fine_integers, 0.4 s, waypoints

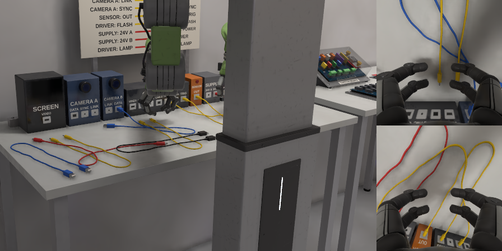R 439 -351 74, 0 1 -100, -42 91 0, 40, tips 18 -28 131, 18 28 130, -18 28 131, -18 -28 131. L 489 -51 41, 0 0 -100, 5 100 0, 40, tips 19 28 131, 18 -28 131, -18 -28 131, -18 28 130. Base. Camera -963 904 551, 76 -57 -30, -60 -80 2
43897,-35116,7431,-6692,30634,64,4039,1805,-2820,13116,1842,2820,13036,-1842,2787,13075,-1842,-2779,13085,48853,-5064,4149,783,31377,-36,3981,1877,2778,13062,1842,-2803,13065,-1842,-2804,13065,-1842,2818,13036,0,0,0

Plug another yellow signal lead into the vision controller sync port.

43876,-35137,7430,-6691,30632,68,4084,1806,-2821,13104,1842,2829,13027,-1842,2818,13095,-1842,-2785,13077,48838,-4937,2946,649,31391,-30,2819,1877,2278,13062,1842,-2090,13064,-1842,-2091,13065,-1842,2112,13035,-6,3,0
